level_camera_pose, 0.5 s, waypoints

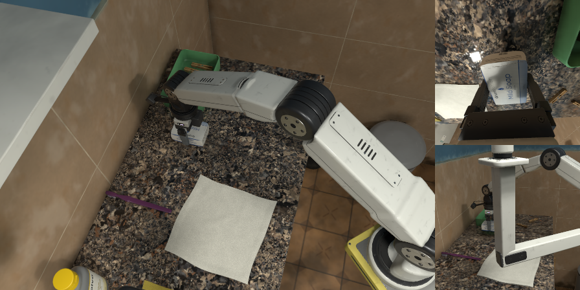R -134 856 543, 0 100 0, 30 0 95, 61. Camera 1834, -6 86 50, 100 7 0
R467714386500600500530500595061

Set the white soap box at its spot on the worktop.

R496715374500600500530500595051
